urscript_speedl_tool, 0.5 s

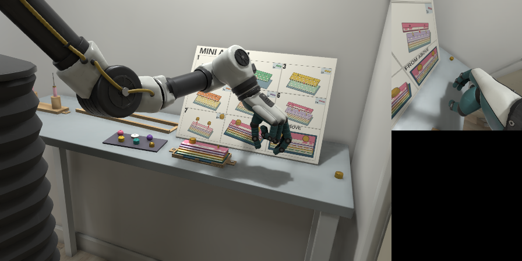R 195 324 751, 1 100 1, 90 0 -43, 32, tips 15 23 124, 24 70 125, 6 71 125, -10 40 66, -21 39 60. Base. Camera 390, 2 36 93, 100 -4 0

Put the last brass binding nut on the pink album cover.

speedl(in_tool([0.001, 0.008, 0.005, 0.01, -0.01, 0.00]), a=5)
rq_move(169)
set_thumb([0.000, 0.000, 0.000])
set_index([0.000, 0.000, 0.000])
set_middle([0.000, 0.000, 0.000])
set_ring([0.000, 0.000, 0.000])
set_little([0.000, 0.000, 0.000])
set_base([0.060, -0.196, 0.073])
